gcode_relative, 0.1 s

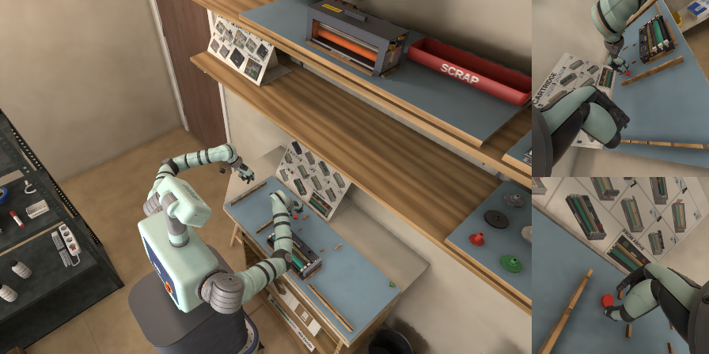R 607 8 56, 0 0 -100, 97 -26 0, 20, tips 13 16 104, 13 61 105, 5 37 63. L 505 258 150, 0 0 -100, -57 82 0, 0, tips 18 -37 68, 14 -40 105, 5 -36 63. Base. Camera -93 -685 1418, 40 53 -74, 78 -63 -3

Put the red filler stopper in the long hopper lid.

T1 G91 G1 X0.2 Y0.0 Z-5.9 A0.0 B0.0 C0.0 S21.0
